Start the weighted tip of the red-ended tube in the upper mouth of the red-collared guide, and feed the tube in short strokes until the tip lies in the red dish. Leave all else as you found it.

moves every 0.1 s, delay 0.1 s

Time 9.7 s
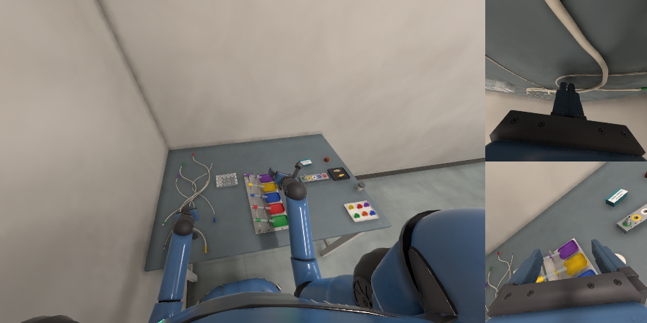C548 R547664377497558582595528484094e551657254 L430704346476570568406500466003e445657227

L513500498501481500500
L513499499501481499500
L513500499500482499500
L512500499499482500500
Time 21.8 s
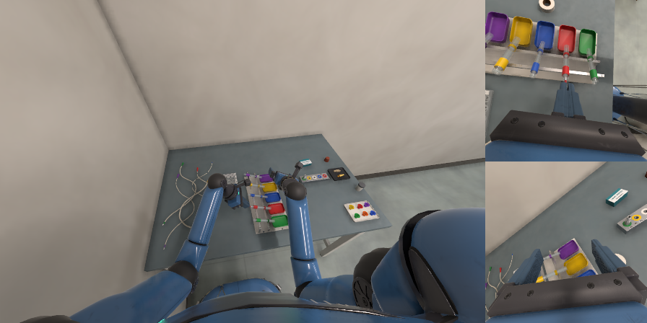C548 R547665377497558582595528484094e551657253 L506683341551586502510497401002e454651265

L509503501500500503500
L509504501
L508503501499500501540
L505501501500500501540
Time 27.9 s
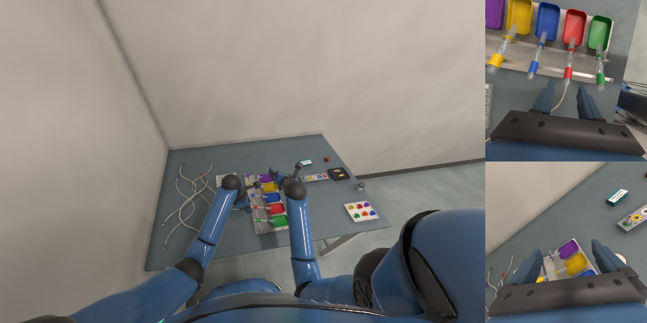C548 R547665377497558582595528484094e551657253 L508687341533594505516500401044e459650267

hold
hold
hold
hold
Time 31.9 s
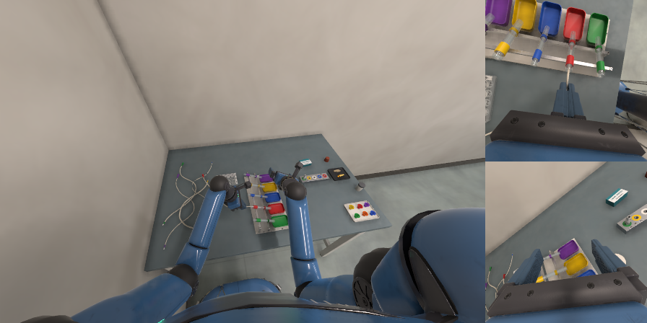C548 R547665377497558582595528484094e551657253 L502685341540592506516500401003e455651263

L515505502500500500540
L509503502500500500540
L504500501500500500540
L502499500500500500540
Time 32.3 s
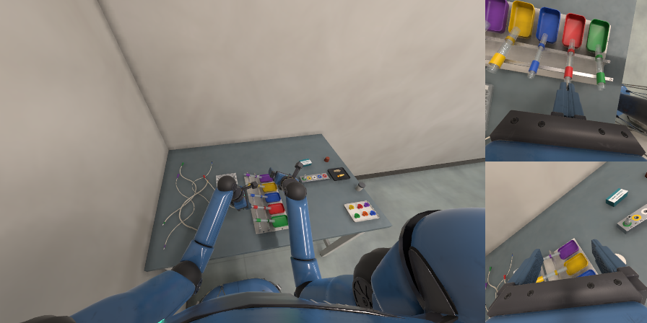C548 R547665377497558582595528484094e551657253 L508687341539592506516500401003e457651265

L500500500500500500529
L500500500
hold
hold
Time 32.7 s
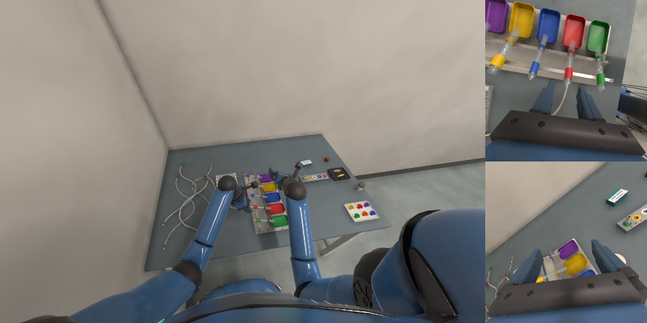C548 R547665377497558582595528484094e551657253 L508687342539592506516500401044e457651265

hold
hold
hold
hold
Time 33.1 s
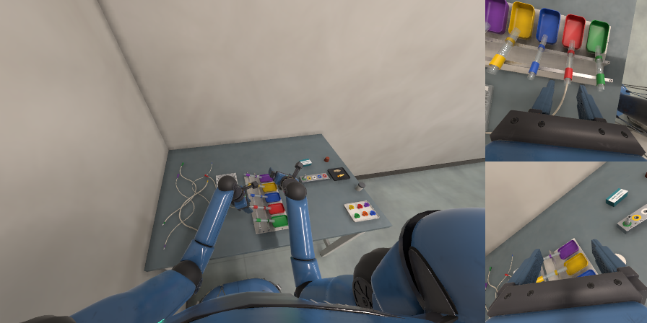C548 R547665377497558582595528484094e551657253 L508687342539592506516500401044e457651265

hold
hold
hold
hold
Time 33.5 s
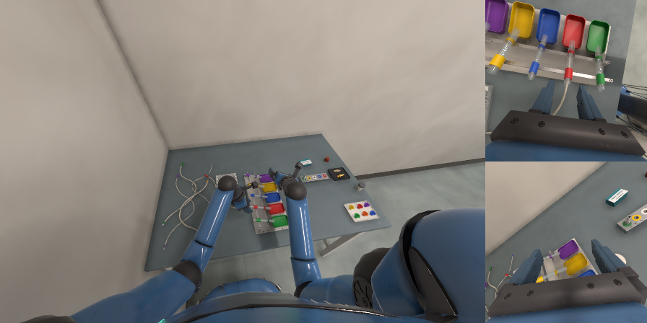C548 R547665377497558582595528484094e551657253 L508687342539592506516500401044e457651265

hold
hold
hold
hold
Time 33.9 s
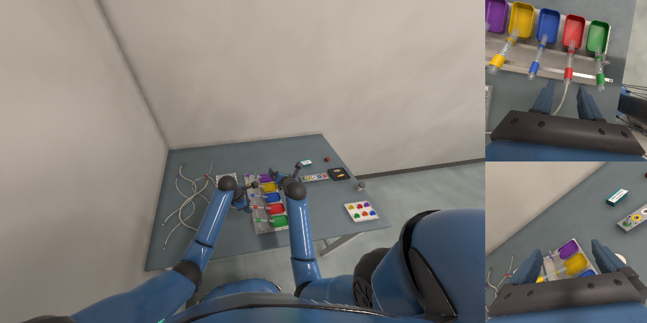C548 R547665377497558582595528484094e551657253 L508687342539592506516500401044e457651265

hold
hold
hold
hold
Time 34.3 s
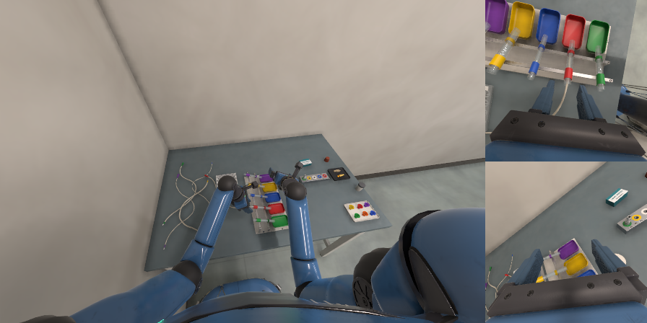C548 R547665377497558582595528484094e551657253 L508687342539592506516500401044e457651265

L495501500500502494500
L490503500500504487500
L489503499500504485500
L490503499500504485500
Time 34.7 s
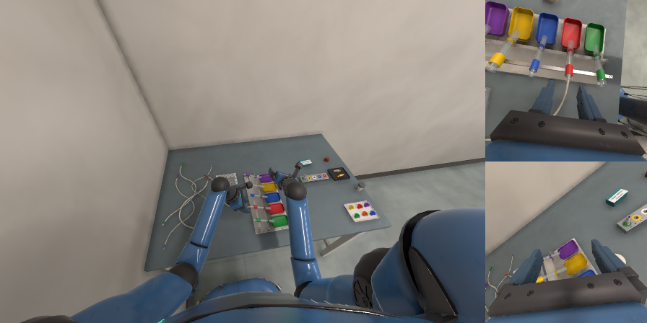C548 R547665377497558582595528484094e551657253 L506688342548588505513499401044e454651264

L491503500500505485500
L492502500499505485489
L493502500499505485500
L493502500500505485478
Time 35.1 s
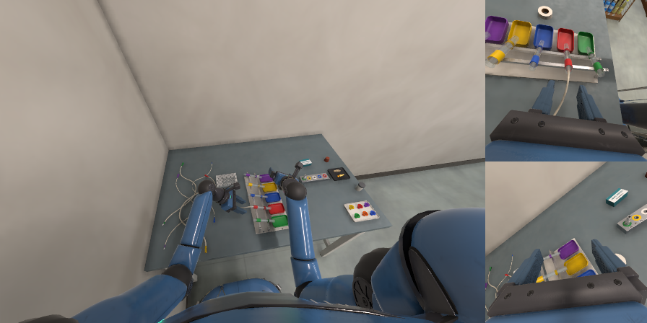C548 R547664377497558582595528484094e551657253 L502689341569572499504495400044e450652263

L493502500500504486500
L494501500500504487500
L497500500500503491500
hold
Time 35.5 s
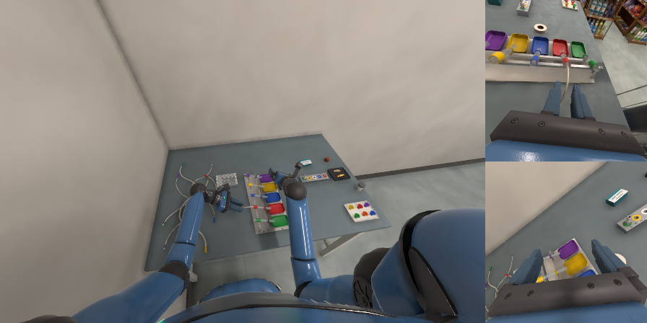C548 R547664377497558582595528484094e551657253 L499690341582556495497495400022e447652265

hold
L500500500500500501478
hold
hold
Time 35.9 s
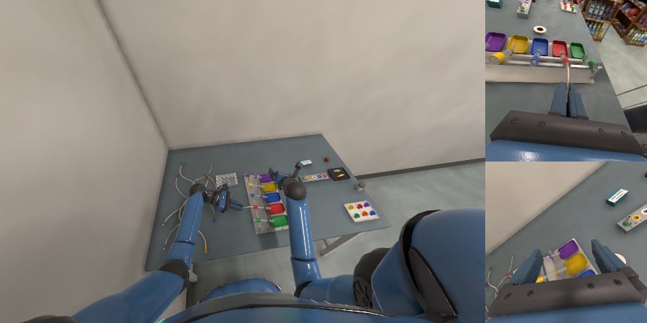C548 R547665377497558582595528484094e551657253 L499690342583556494496495400003e446651265

hold
L500499499500499501500
L500497499500497506500
L500495498500495512500
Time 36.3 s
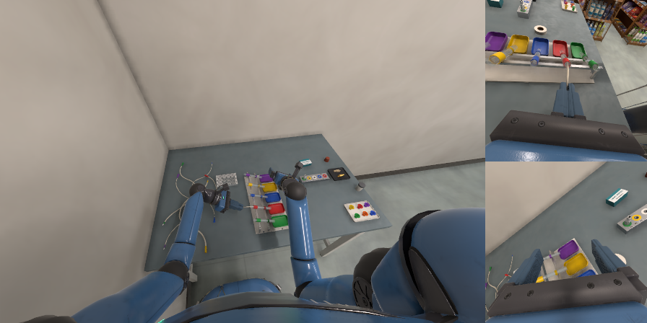C548 R547665377497558582595528484094e551657253 L499690341582557495498495400003e447651265

L501494498501494515500
L501494498501494515500
L502493498500494515500
L503493499500494515500
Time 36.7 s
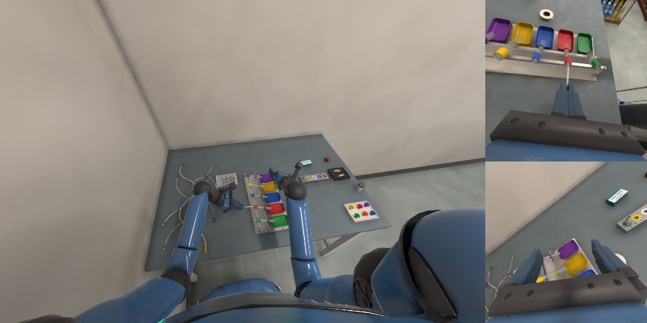C548 R547664377497558582595528484094e551657254 L499687341567574503507497400003e448653261

L504494499501494515500
L506495499501495514500
L511499500501497508500
L515503502
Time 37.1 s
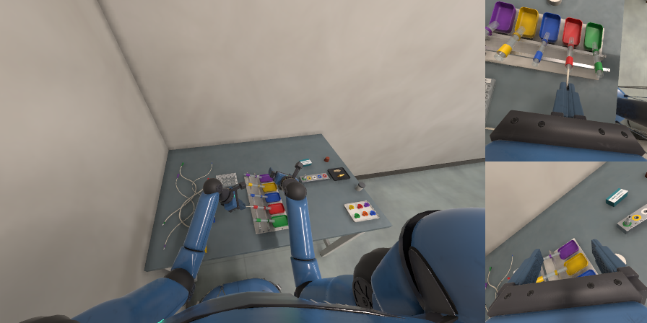C548 R547665377497558582595528484094e551657253 L502685340550586508516500401003e452653260

L516505503500500500500
L514504503500500500540
L509503501500500500540
L503501500500500500540
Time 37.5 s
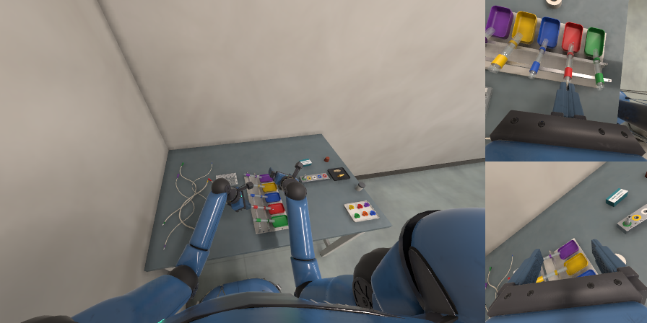C548 R547665377497558582595528484094e551657253 L508687341549587508516500401003e454652262

L500499500500500500540
L500499500500500500527
hold
hold
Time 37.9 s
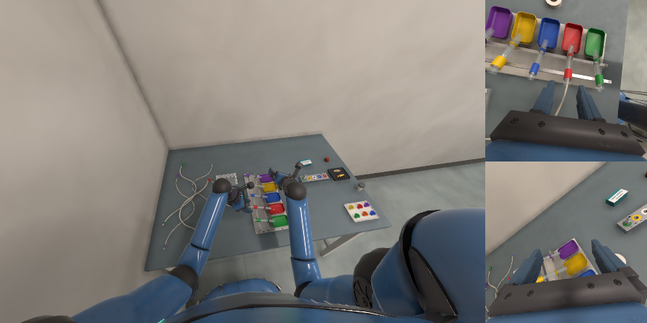C548 R547664377497558582595528484094e551657253 L508687341549587508517500401043e455652262

hold
hold
hold
hold
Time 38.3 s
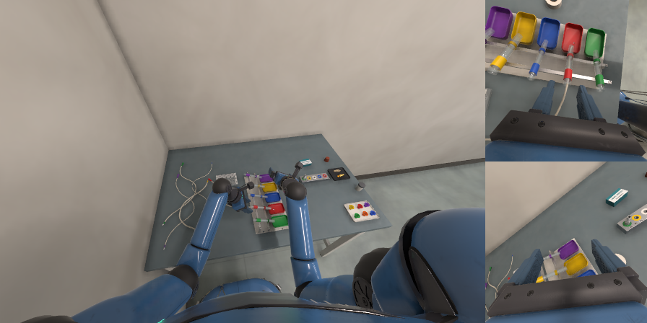C548 R547665377497558582595528484094e551657253 L508687341549587508516500401044e455652262

hold
L494500500500502494500
L488500500500504487500
L486501500499505485500
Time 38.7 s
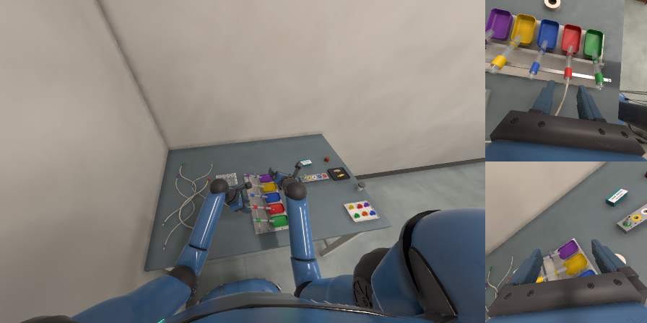C548 R547665377497558582595528484094e551657253 L507687341554584507514499401044e453652262

L487501499499506486489
L489501500500506486500
L491501500500505486478
L492501500499505486500
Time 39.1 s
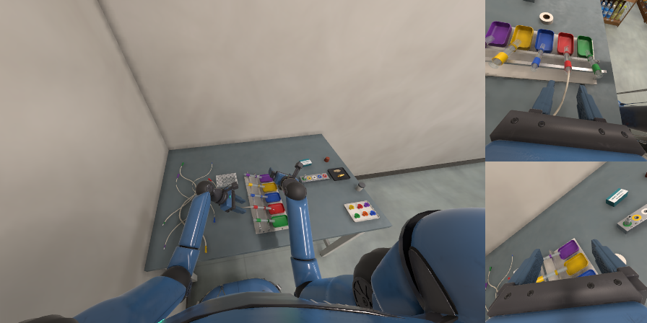C548 R547664377497558582595528484094e551657253 L502688341572570501505496400044e449653261

L493500500499505487500
L496500501500503492500
hold
hold
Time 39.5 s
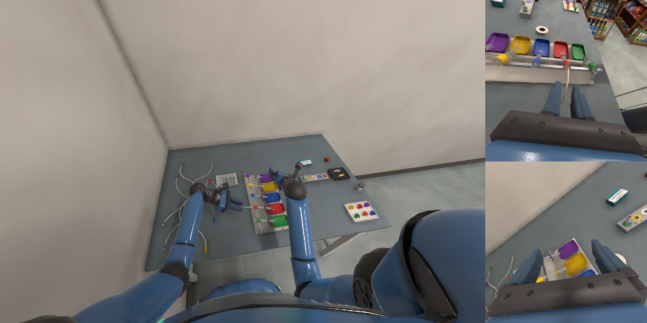C548 R547665377497558582595528484094e551657253 L499688341582558496499495400022e447652264

L500499499500500500478
hold
L500500500
hold
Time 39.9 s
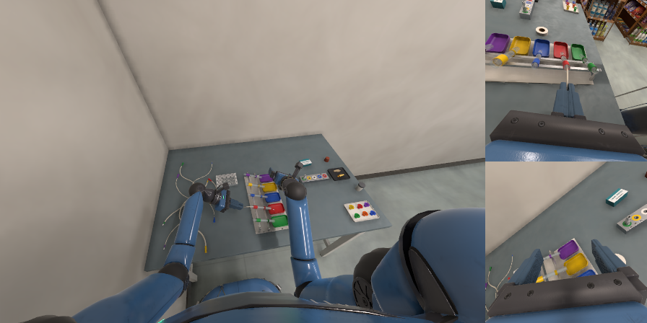C548 R547665377497558582595528484094e551657253 L499688341582557496499495400003e447652264

L500500500500500501500
L500498499500498507500
L500497498500495512500
L501496498501494514500
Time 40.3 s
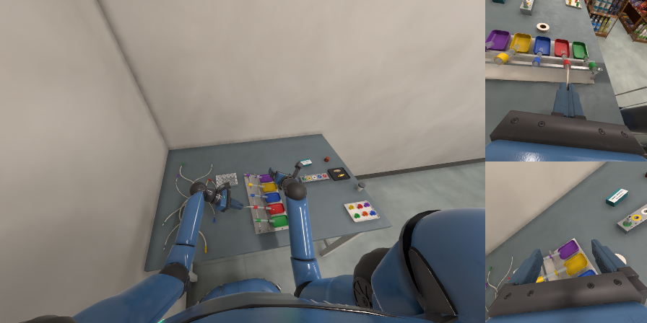C548 R547665377497558582595528484094e551657253 L499687341578563498501495400003e447652263

L502495498501495514500
L502495498500495514500
L502496498500495514500
L504497499500495514500
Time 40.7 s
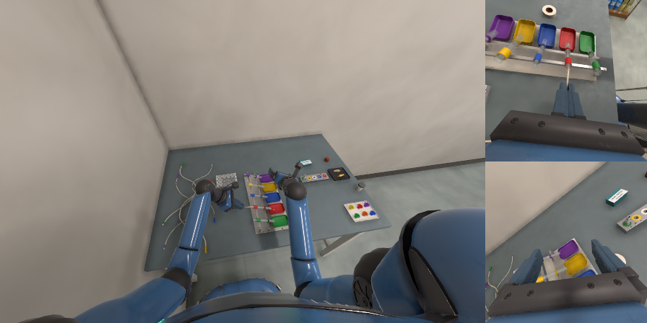C548 R547664377497558582595528484094e551657253 L500685341562578505511497401003e449653260

L506497499500495513500
L510500500500497508500
L514504502
L516506502
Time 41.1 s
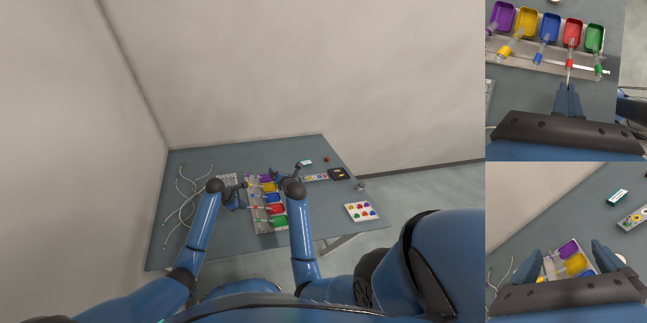C548 R547665377497558582595528484094e551657253 L502685340549587508517500401003e453652261

L515505502500500500540
L509503501501500500540
L503501501501500499540
L501500500500500499540
